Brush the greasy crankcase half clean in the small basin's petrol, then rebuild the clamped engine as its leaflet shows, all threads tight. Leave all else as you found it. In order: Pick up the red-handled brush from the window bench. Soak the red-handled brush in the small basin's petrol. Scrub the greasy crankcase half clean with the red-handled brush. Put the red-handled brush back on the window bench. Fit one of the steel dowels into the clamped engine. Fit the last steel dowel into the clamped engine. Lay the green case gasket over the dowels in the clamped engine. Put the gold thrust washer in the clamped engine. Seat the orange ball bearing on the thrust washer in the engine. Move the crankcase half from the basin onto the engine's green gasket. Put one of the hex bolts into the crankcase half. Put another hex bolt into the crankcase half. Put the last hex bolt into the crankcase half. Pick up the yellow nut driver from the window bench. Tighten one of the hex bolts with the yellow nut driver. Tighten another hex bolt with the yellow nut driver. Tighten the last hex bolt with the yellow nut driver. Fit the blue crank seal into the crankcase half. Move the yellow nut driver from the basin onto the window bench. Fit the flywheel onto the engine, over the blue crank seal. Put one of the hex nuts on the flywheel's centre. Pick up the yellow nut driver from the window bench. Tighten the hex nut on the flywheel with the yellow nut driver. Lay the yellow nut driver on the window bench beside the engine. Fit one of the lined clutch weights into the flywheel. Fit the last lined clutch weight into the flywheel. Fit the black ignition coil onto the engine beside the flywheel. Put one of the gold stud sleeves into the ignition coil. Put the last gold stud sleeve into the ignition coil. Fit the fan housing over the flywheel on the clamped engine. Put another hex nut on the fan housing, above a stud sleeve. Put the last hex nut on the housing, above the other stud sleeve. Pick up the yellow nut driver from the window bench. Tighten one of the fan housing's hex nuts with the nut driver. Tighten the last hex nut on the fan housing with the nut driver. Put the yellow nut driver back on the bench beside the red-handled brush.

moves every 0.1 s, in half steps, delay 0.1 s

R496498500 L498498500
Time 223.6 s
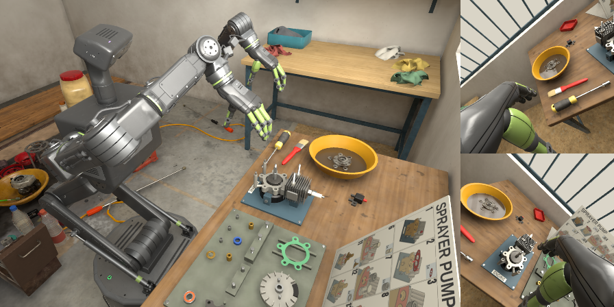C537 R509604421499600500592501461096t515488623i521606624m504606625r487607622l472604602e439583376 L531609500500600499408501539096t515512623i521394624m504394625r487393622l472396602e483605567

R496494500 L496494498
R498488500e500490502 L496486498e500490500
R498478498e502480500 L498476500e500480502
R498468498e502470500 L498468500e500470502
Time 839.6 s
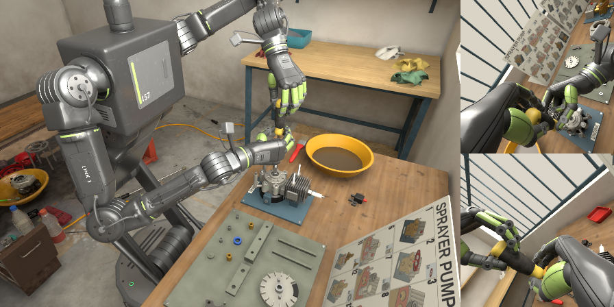C537 R533607423539498592592500461016t513531623i522563625m502563625r490543556l478542551e424640374 L533592424501600499459501591018t519470624i524438625m503435625r488440622l472439609e528536523

R501500508500528498500e483524571 L494496497498528502500
R501500506500524498500e487518563 L494496497498524502500t491465483i496523490
R502498504500516498500m498481490 L496496498500516500500
R504496504 L496496498500508500500
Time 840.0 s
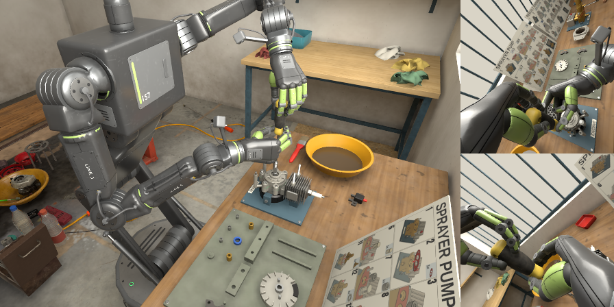C537 R533608423553499585585500447016t513531623i522562625m508562625r490543556l478542551e420645387 L533592424500600499473501596018t521469623i524437625m503436625r488440622l472439609e529540524

Lt489465482
hold
L494496499500506500500
R502496504498510498500 L494496499500512500500
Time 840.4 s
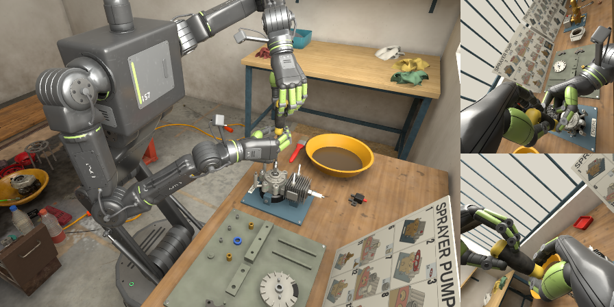C537 R534608423556499583583501444016t513531623i523562625m510562625r490543556l478542551e419645389 L533592424501600499477501597018t521470623i522437625m503436625r488440622l472439609e530540524

R499496506498518498500 L496496498500520502500e504508498
R501496506498524498500 L496496500500526502500
R501494506500526498500t500535484i498479491e487504589 L496496500500528500500
R500494504500526496500e488502575 L494496499500526500500
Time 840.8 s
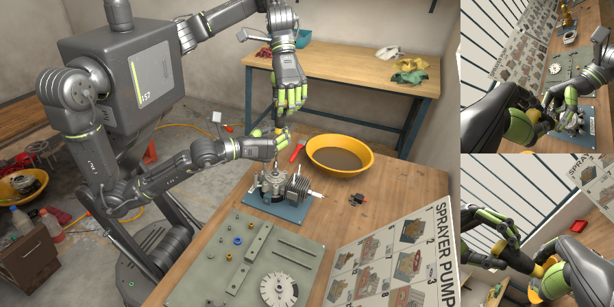C537 R533608424564500577577501436016t513531623i523562625m510563625r490543556l478542551e417647400 L533592424501600499487501599018t521469623i522437625m503436625r488440622l472439609e530541524

R500494502498524496500e492498561 L494496497500524500500
hold
Rt501536484m495480489 L496496498500508502500
hold
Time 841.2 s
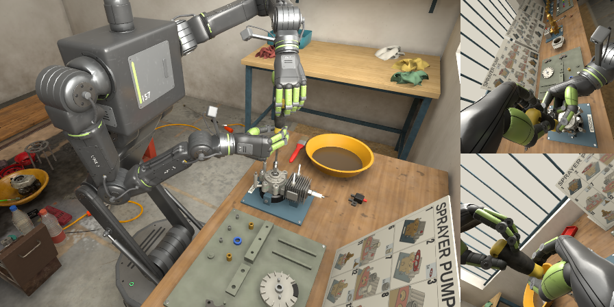C537 R533608424574500567567501426016t514531623i525561625m510562625r490543556l478542551e415647410 L533592424501600499501501600018t522469623i522437625m503436625r488440622l472439609e531544524

hold
Rt502535484i495479491m498478488
Re506500484
R502494500498504498500e509502455
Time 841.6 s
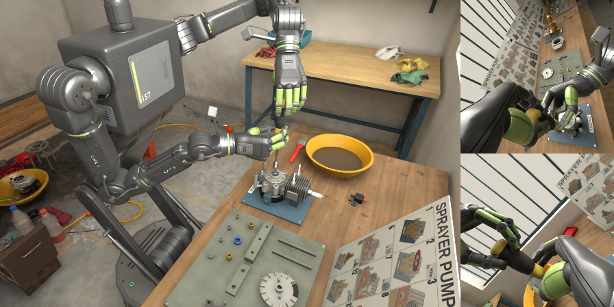C537 R533608424574500567567501426016t514531623i525562625m507562625r490543556l478542551e414647410 L533592424500600499501501600018t522469623i522437625m503436625r488440622l472439609e531544524

Re510500441 L494496497
Re512496439
R502494498500504496500e514492437
Re518490438
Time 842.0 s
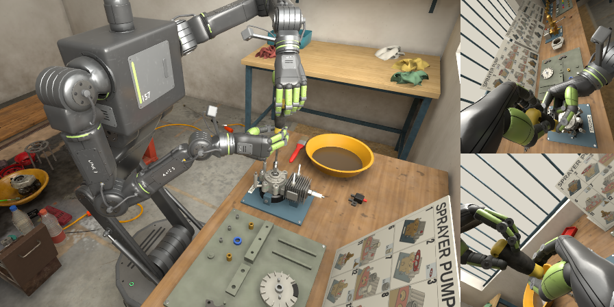C537 R533608424574500567567501426016t514531623i524562625m508562625r490543556l478542551e416646397 L533592424500600499501501600018t522469623i522437625m503436625r488440622l472439609e531544524

Re522486438
R502494498498504498500e525482436
R502494496e527476434
Re531470435
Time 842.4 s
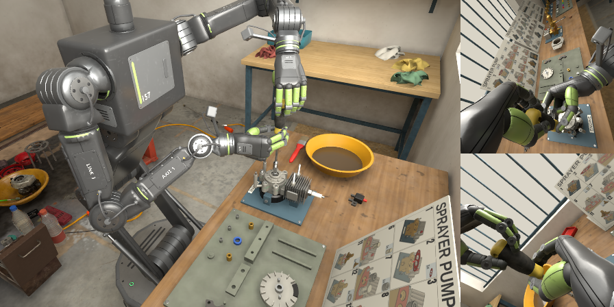C537 R533608424574499567567501426016t514531623i524562625m508562625r490543556l478542551e419643382 L533592424500600499501501600018t522469623i522437625m503436625r488440622l472439609e531544524

R502494496498506498500t503535484e527476453 L494496499500506500500
R502494496498512496500e515494493 L494496499500512500500
R500494498498518496500 L496496500500518500500
R500492498498522498500 L496496500500522500500
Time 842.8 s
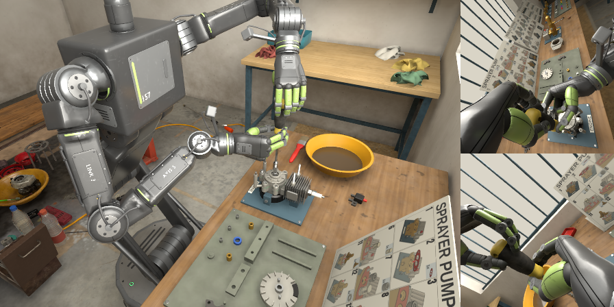C537 R533608424576499565565501424016t514531623i524562625m508562625r490543556l478542551e423639372 L533592424501600499504501600018t522469623i522437625m503436625r488440622l472439609e531544524

R500492498498524498500 L496496500500524500500
R500492498498522498500e508512539 L496496500500522500500
R500492498498518498500t504535484m496478487e512506523 L496496500500518500500
hold
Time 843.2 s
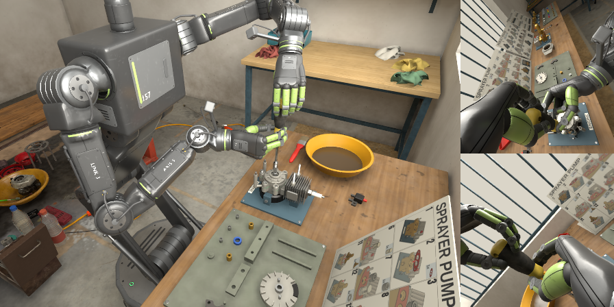C537 R533608425584500555555501416016t514531623i524562625m508563626r490543556l478542551e423642380 L533592424501600499517501599018t522469623i522437625m503436625r488440622l472439609e532547523

hold
hold
hold
hold
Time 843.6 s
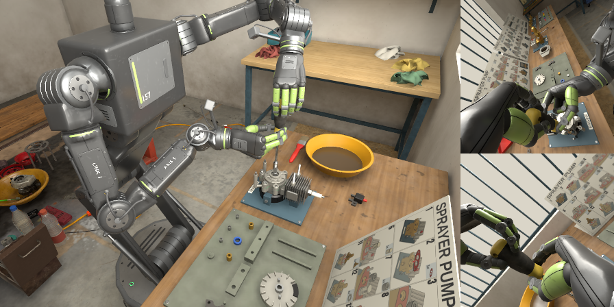C537 R533608424585500552552501415016t515531623i524562625m511562625r490543556l478542551e424642381 L533592424501600499520501598018t522469623i522437625m503436625r488440622l472439609e533547523

L494494497
Rt505535485m494477487
hold
R502492496
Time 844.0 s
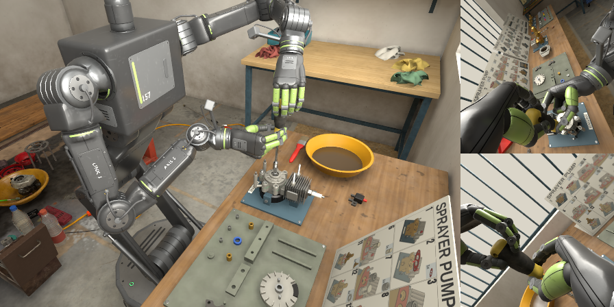C537 R533608424585500552552501415016t514531623i524562625m509562625r490543556l478542551e424642381 L533592424501600499520501598018t522469623i522437625m503436625r488440622l472439609e533547522

hold
hold
R505496494500492498500 L494494497500492502500
R505496492500478498500 L494494497500478502500
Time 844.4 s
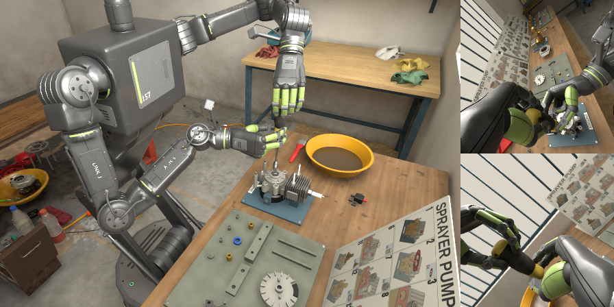C537 R533608424585499552552500415016t513531623i523562625m503562625r490543556l478542551e424642381 L533592424501600499520501598018t522469623i522437625m503436625r488440622l472439609e533547522

R507496493498468500500 L494494497500468500500e489472507
R507498493498462500500t506536484i497480491m501478487 L496494498500462500500
R505498494500462500500t506538483m501480488 L496494498500464500500
R504498496500466500500 L496494498500468500500
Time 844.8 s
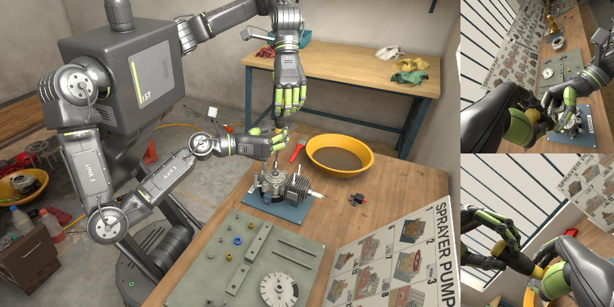C537 R534608424571499570570500429016t514529624i523560624m505560624r490543556l478542551e425636366 L532592424500600499496501600019t516470623i522438625m503434626r488440622l472439609e531542524

R500496498500478500500t505540481i498483493 L498494500500480500500t494465483i498521490
Ri498484494m496483491 L498494500
hold
hold
